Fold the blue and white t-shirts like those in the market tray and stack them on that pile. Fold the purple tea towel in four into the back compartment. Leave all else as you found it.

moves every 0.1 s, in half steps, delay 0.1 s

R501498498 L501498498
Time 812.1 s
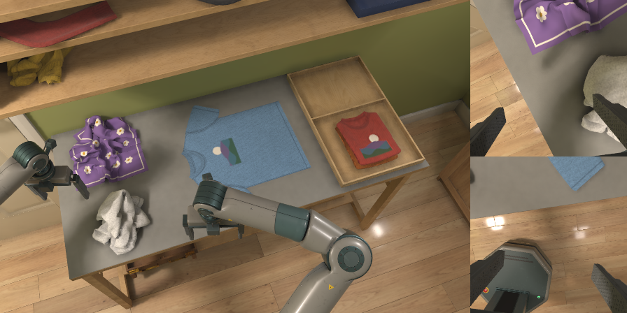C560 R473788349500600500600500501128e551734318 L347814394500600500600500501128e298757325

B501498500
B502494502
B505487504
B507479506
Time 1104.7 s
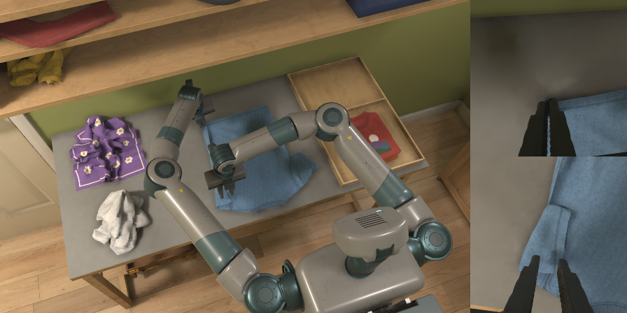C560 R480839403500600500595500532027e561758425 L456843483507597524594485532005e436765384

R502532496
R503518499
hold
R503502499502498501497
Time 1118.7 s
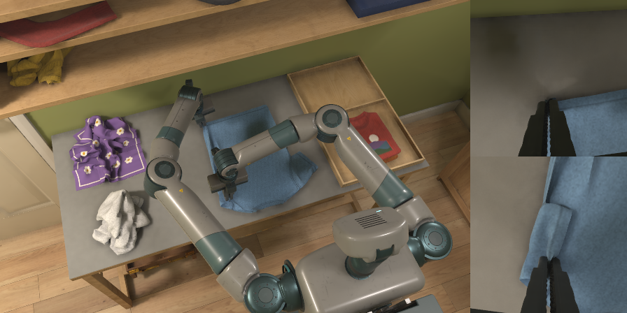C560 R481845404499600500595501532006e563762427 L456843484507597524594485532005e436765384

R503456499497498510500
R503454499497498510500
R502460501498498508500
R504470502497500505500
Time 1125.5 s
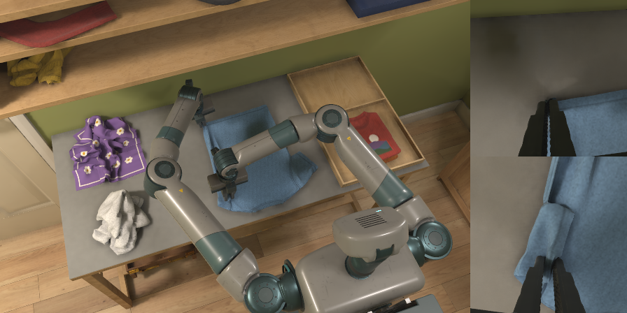C560 R481845404500600500595500532015e562762427 L456843483507597524594485532005e436765384

hold
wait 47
R501500498500500500514
hold
hold
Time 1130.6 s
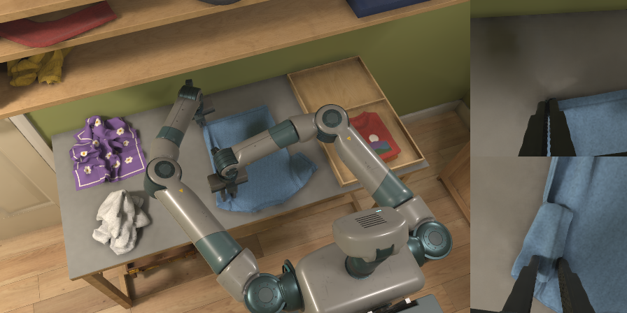C560 R481845404500600500595500532028e562762427 L456843483507597524594485532005e436765384

hold
R503498499
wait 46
R501498498502500496500
R501496498504500493500
R501494498503500490500
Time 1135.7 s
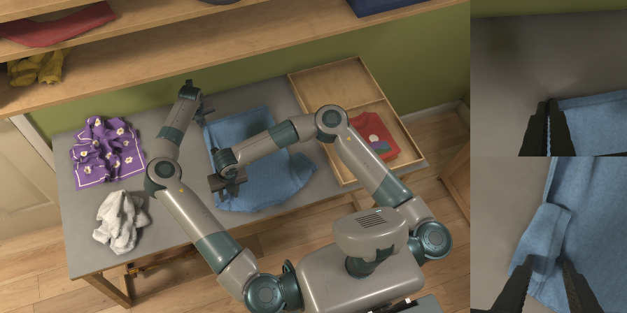C560 R481845404502600500595498532042e561762426 L456843484507597524594485532005e436765384

R501494498503500490500
R503494499502500492503
hold
hold
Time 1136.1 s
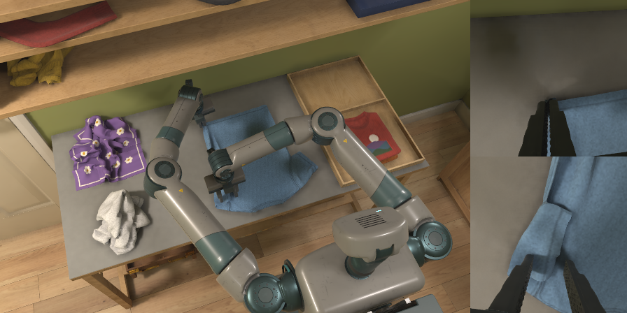C560 R481844404506600502594494532045e558762424 L456843483507597524594485532005e436765384

hold
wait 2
R501500498502500496500
R501500498504500493500
hold
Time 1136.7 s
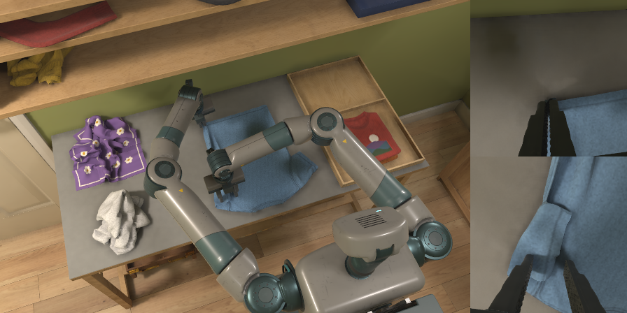C560 R481844404508600502594492532045e557762423 L456843484507597524594485532005e436765384

R501500498502502496492
R498500499
R496500498500500500493
R495500497
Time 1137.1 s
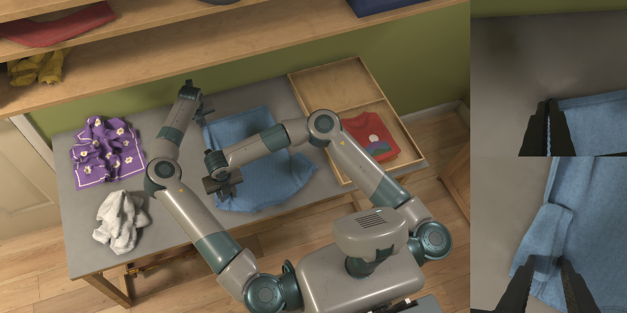C560 R481844404510599503594490531030e555762422 L456843483507597524594485532005e436765384

R494500495500500500493
R491500495
R491500495502500501494
R491500495
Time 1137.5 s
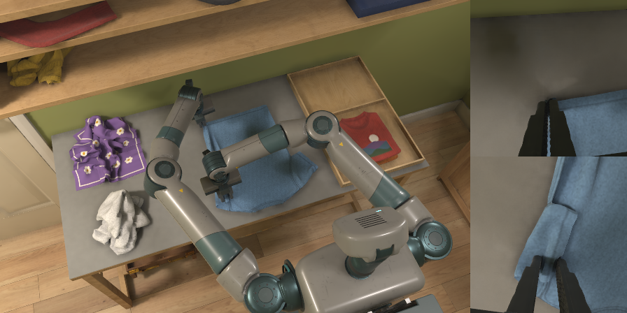C560 R479844403510599503594490532017e554762421 L456843483507597524594485532005e436765384

R493500496502500501497
R493500496500500500500
R496500495500500500497
R497500496
